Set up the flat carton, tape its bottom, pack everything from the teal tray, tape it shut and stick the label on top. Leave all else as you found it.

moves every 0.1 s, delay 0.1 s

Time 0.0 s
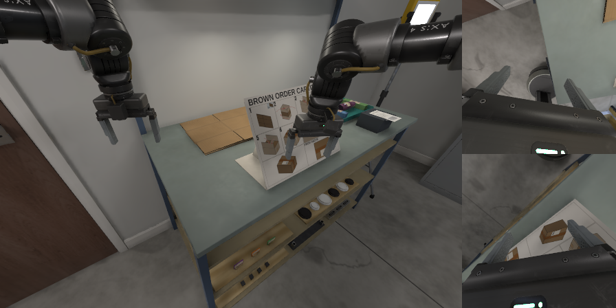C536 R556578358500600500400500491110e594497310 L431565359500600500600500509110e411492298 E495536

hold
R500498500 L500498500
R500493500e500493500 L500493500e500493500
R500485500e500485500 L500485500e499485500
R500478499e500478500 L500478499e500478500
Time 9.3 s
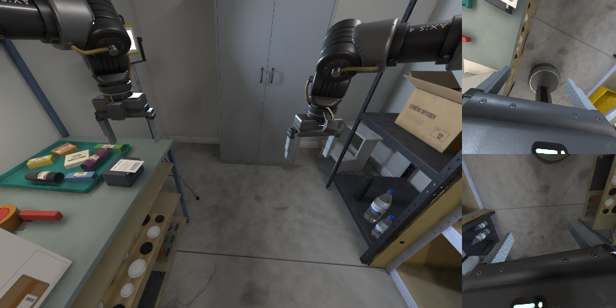C536 R556578359500600500400500491110e597497306 L430565359500600500600500509110e413492299 E495536

B525502581
B526502583
B526502584
B527503586
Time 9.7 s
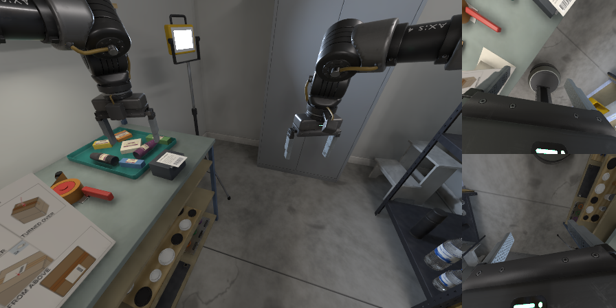C536 R555578359500600500400500491110e597497305 L430565359500600500600500509110e413492299 E495536

B527503586
L499500499 B526503583
B526503583
B526503581
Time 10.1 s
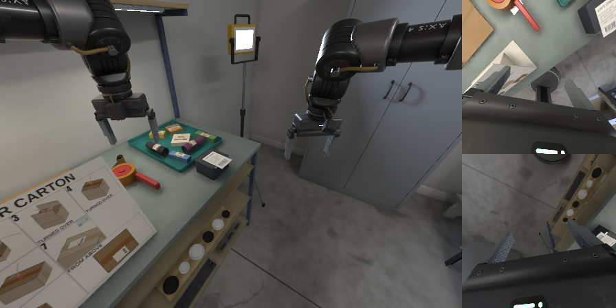C536 R556578359500600500400500491110e594497310 L430565359500600500600500509110e410492298 E495536

B525502578
B523502575
B522502573
B522502570
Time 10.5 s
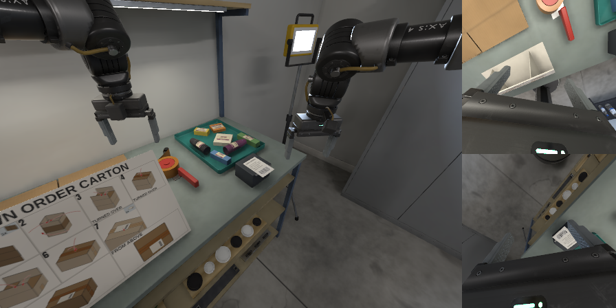C536 R556578359500600500400500491110e596497306 L430565359500600500600500509110e413492299 E495536

B520502563
R501500499 B518502560
L501500500 B516502554
B515502547
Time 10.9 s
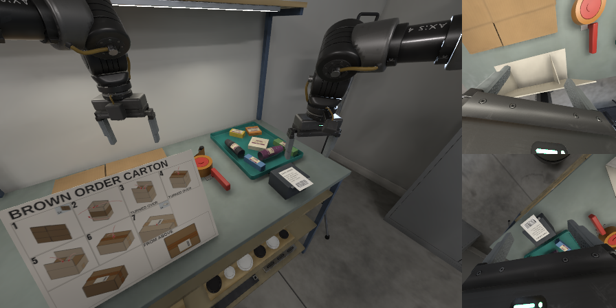C536 R556578358500600500400500491110e596497307 L430565359500600500600500509110e412492298 E495536

B513501540
L501499499 B510501534
B508501528
L502499499 B506501522
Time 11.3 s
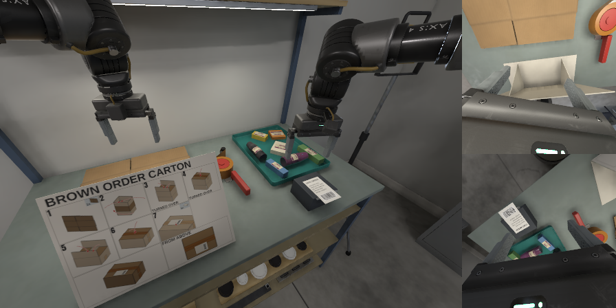C536 R556578358500600500400500491110e595497308 L430565359500600500600500509110e412492298 E495536

R501499499 B504501514
R502500499 B501501507
L501499500
hold
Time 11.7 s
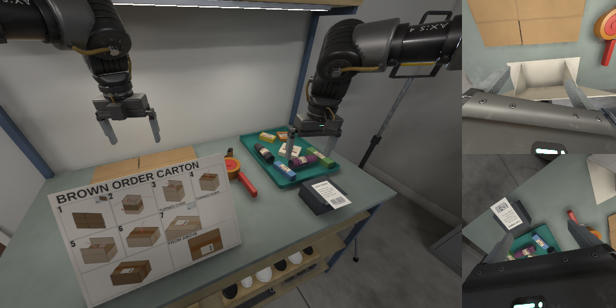C536 R556578358500600500400500491110e594497310 L431565359500600500600500509110e411492298 E495536

hold
hold
hold
hold
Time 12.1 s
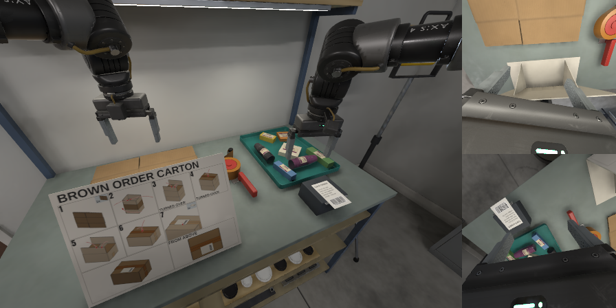C536 R556578358500600500400500491110e594497310 L431565359500600500600500509110e411492298 E495536

hold
B500500500 E500501
E505514
E514536
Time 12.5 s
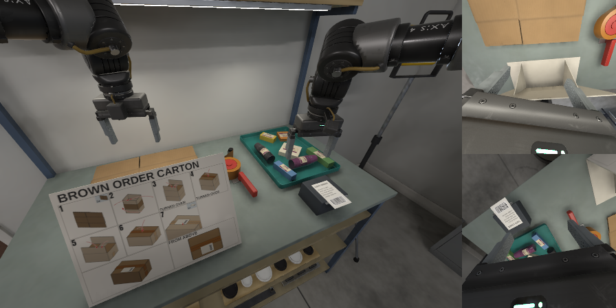C536 R556578359500600500400500491110e594497310 L431565359500600500600500508110e411492298 E495536

E520553
E519551
hold
hold
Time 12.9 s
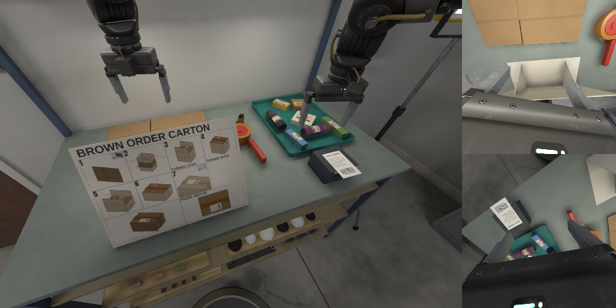C547 R565575357500600500400500498110e600494305 L440561366500600500600500501110e416489307 E499547

hold
hold
hold
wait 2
L502501493497511495487
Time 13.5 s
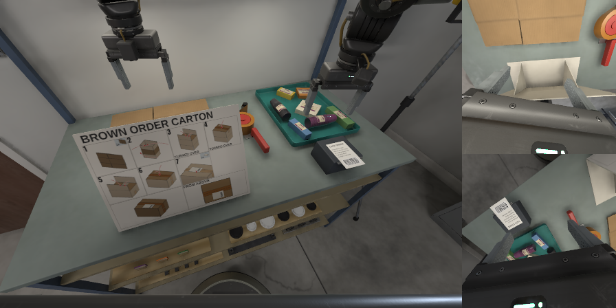C549 R567574356500600500400500499110e601493305 L442561368500600500600500500110e417488309 E500549

L504502487494521490474
L504502484494526487500
L504502484495526486462
L504501483496527485500
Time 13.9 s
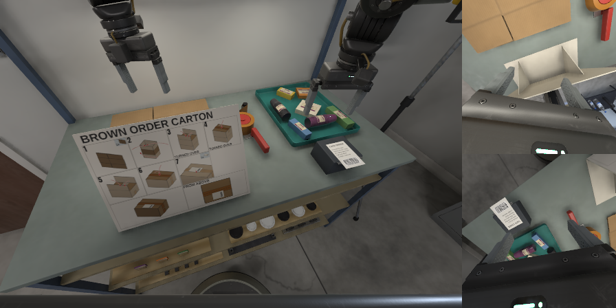C549 R567574356500600500400500499110e601493305 L443562363512599491595486472088e413489308 E500549

L505501483497526484478
L505501484498525484500
L504502484499525483492
L504501484500525482500
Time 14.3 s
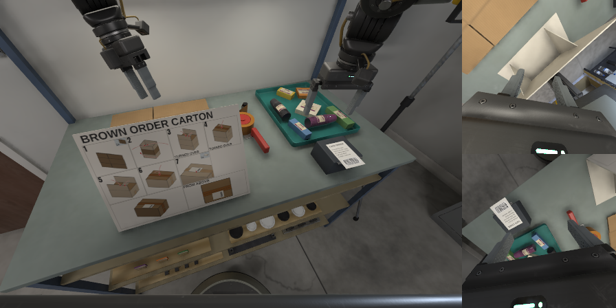C549 R567574356500600500400500499110e601493305 L445562356529594480573465441052e404491307 E500549

L504501484501524481500
L504500484502523481500
L504500485503521482500
L503500490502513488500
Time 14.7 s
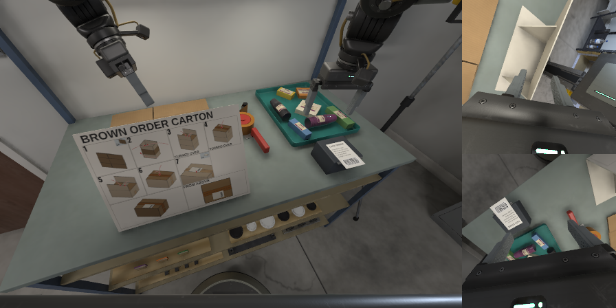C549 R567574356500600500400500499110e601493305 L447562349544585469538452421050e395495305 E500549

hold
L500500499500501499500
hold
L500500500
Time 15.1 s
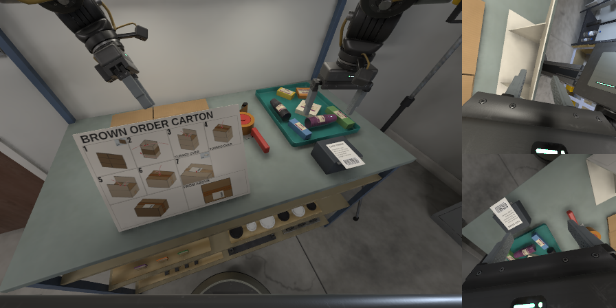C549 R567574356500600500400500499110e601493305 L448563348547581466527450418050e392497305 E500549

L505509498
L515525493
L521536488
L521536487
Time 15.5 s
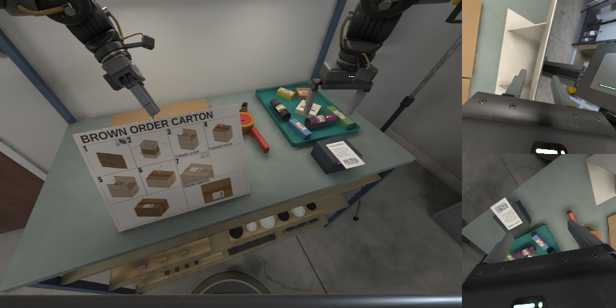C549 R567574356500600500400500499110e601493305 L451569346547581466527450418050e390500306 E500549

L516528489500500500500
L511518492
L506509495
hold
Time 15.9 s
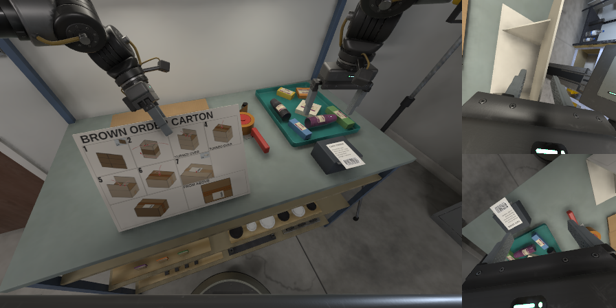C549 R567574356500600500400500499110e601493304 L457579342547582466527450418050e387508310 E500549

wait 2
L500500500500500500460
L500500500500500500460
L500500500500500500460
L500500500500500500460
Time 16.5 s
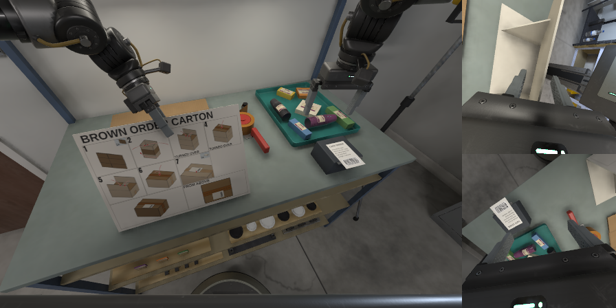C549 R567574356500600500400500499110e601493305 L458580342547581466527450418048e387509310 E500549

L500500499500500500466
hold
hold
hold
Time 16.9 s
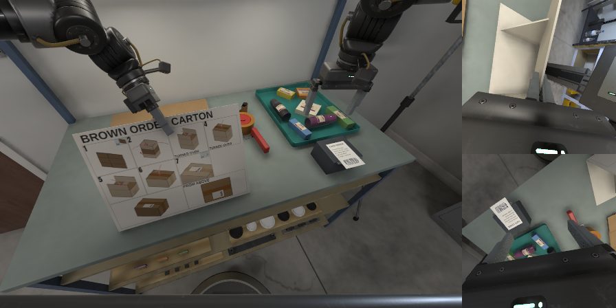C549 R567574356500600500400500499110e601493305 L458580341547581466527450418003e387509310 E500549

L500499501
L500495501
L500487500
L500478499
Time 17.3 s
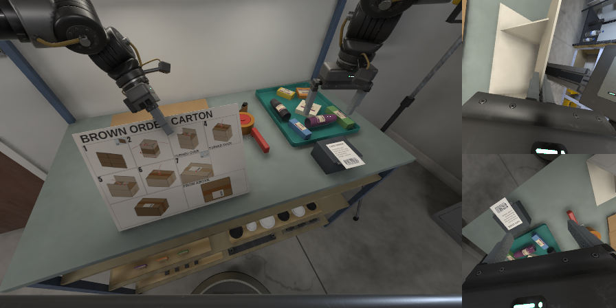C549 R567574356500600500400500499110e601493304 L458579342547582466527450418003e387509310 E500549

L500475499
L501477499
L501483500
L500492500
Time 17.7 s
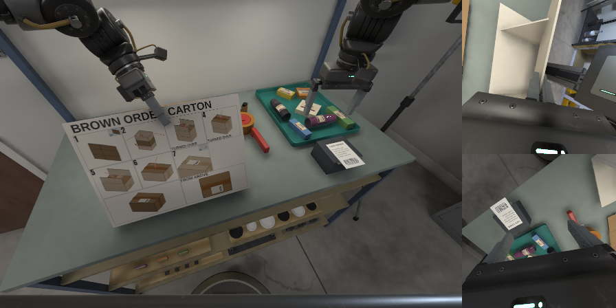C549 R567574356500600500400500499110e601493305 L458570342547582467527450418003e388504308 E500549

hold
hold
hold
L500499500499500500500
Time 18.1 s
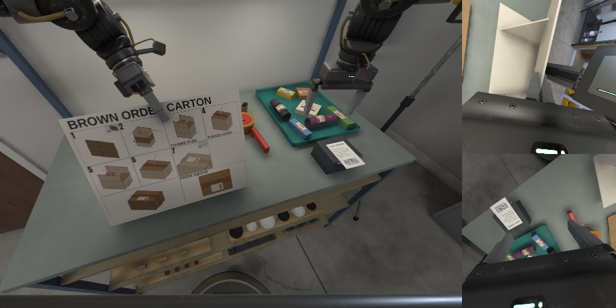C549 R567574356500600500400500499110e601493304 L458569341547582467527451418003e388503307 E500549

B500500506
B500500516
B500500529
R497499500 L497499499 B500500541
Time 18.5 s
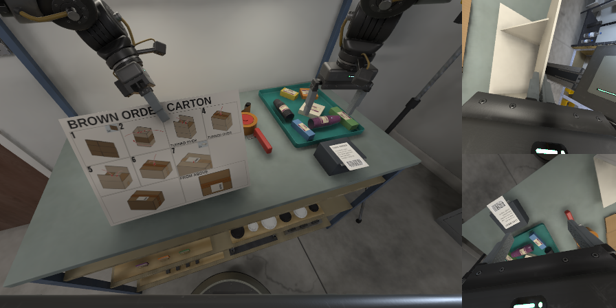C549 R567574356500600500400500499110e601493303 L458569342547582466528450418003e389503308 E500549

B500500552
B500500561
R499500500 L499499499 B500500568
B500500573
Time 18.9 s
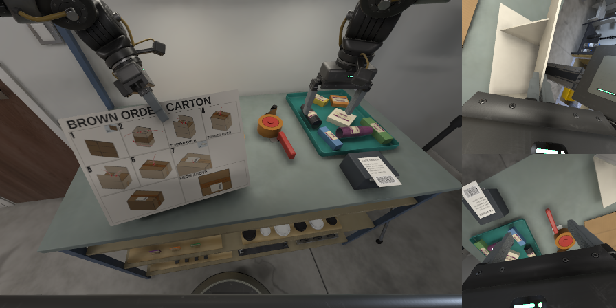C549 R567574356500600500400500499110e601493305 L457569342547582466527450418003e388503307 E500549

B500500577
R499499499 L499499499 B500500579
B499500580
B499500579
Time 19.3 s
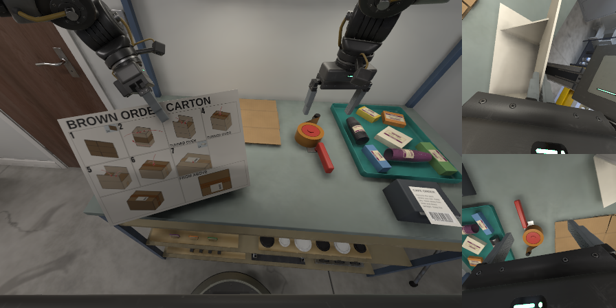C549 R566574356500600500400500499110e600493304 L457569341547582466527450418003e388503307 E500549

B500500575
B500500568
B500500562
B500500553
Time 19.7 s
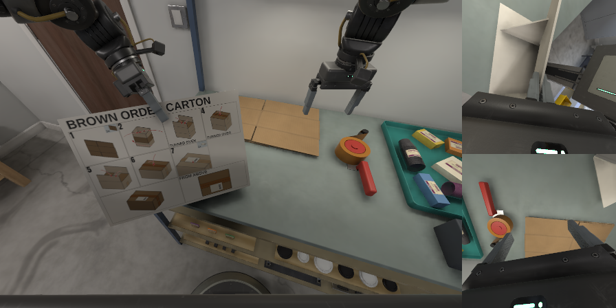C549 R566574356500600500400500499110e603493302 L457569341547582466527450418003e390503310 E500549

B500500543
R502500499 L502499499 B499500533
B500500520
B500500509
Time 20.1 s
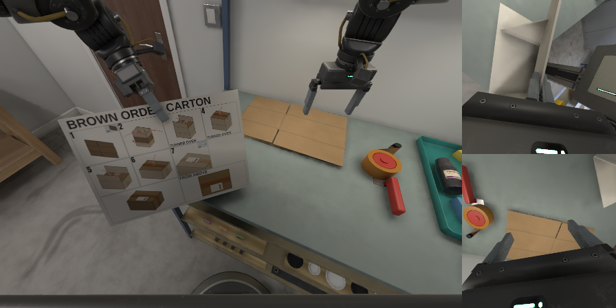C549 R567574356500600500400500499110e602493304 L457569341547581466527450418003e389503308 E500549

R503500499 L502499500
L502499501
hold
hold
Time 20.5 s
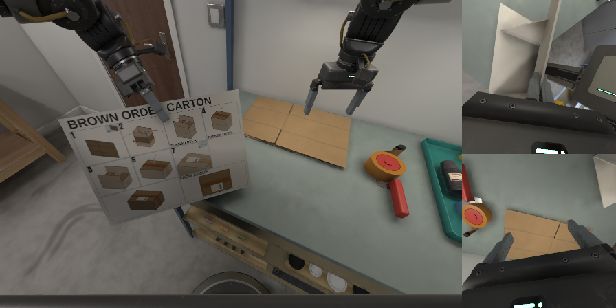C549 R567574356500600500400500499110e601493304 L458569342547582466527450418003e388503307 E500549

hold
hold
R500500500
hold
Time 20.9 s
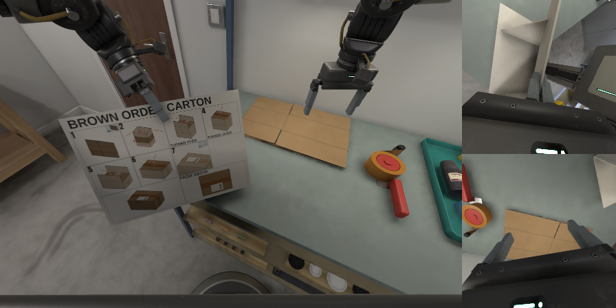C549 R567574356500600500400500499110e601493304 L458569342547582466527450418003e389503307 E500549

L500499499
hold
L497500504500496500500
L494501511500490500500
L490501517499486500500
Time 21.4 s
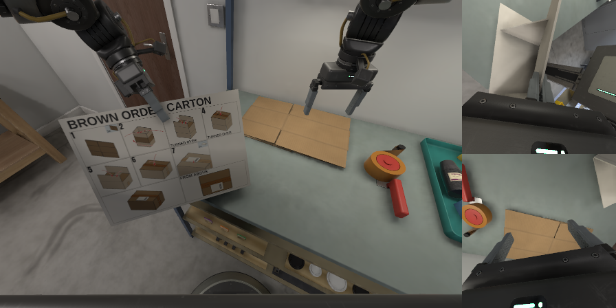C549 R567574356500600500400500499110e601493305 L457569342547582467529450418003e388503307 E500549

L487501520499484499500
L485502523499484499500
L485502525500484500500
L485501526500484500500
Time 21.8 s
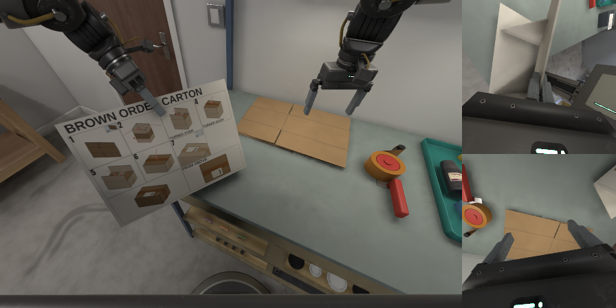C549 R567574356500600500400500499110e601493304 L452570350554581478546450427003e383508306 E500549

L484501527500483500500
L483502527500484500500
L484502526499484500500
L485502525499484500500
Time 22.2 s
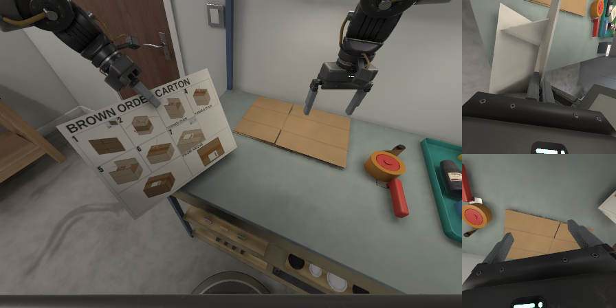C549 R567574356500600500400500499110e601493305 L446571362557582492562450439003e380511306 E500549

L486501523500484500500e494505498
L487501520500484499500e492505496
L488501518500484499500
L491507513500487500500
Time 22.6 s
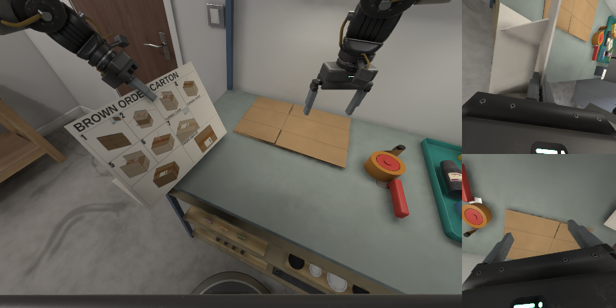C549 R567574356500600500400500499110e601493304 L440572371558582505574450455003e378513305 E500549

L496516506
L500520500
L501515499
L500508499500500500540
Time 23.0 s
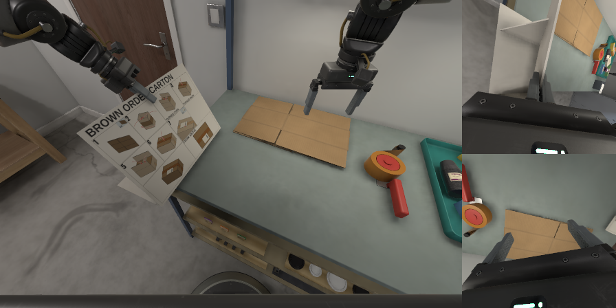C549 R567574356500600500400500499110e601493304 L438578375556582512579451464003e375518306 E500549

L500503499500500500540
L500501499500500500540
L500501500500500500536
hold
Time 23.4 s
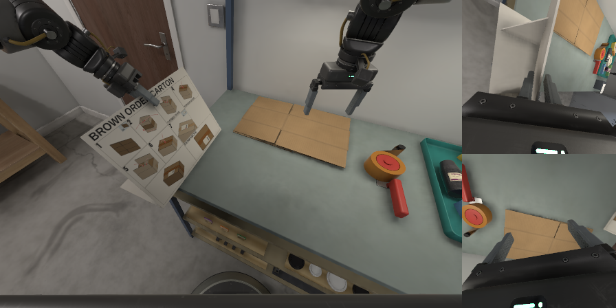C549 R567574356500600500400500499110e601493305 L438580375557582512579451464028e375519306 E500549

hold
hold
hold
L495491498
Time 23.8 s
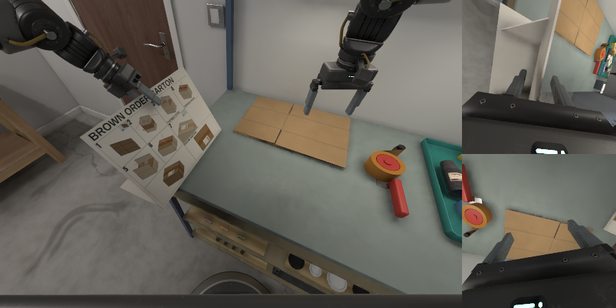C549 R567574356500600500400500499110e601493305 L438580375557582512579450464050e375519306 E500549

L484476496
L474462495
L470457493e498474484
L476464494e500477487
